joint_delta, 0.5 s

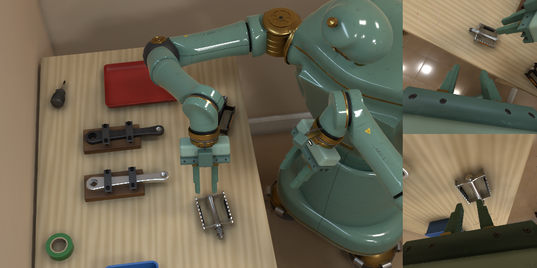R joints 111 43 -66 110 117 -105 -122, 613 -136 883, 36 30 -89, -65 76 -1, 27. L joints 124 22 -62 119 130 -126 110, 509 23 961, 43 -25 -87, -50 -86 0, 42. Torso joints 83. Camera 1229 377 2216, -44 -37 -81, -62 78 -2

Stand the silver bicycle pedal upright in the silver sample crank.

R418481540458470545318500
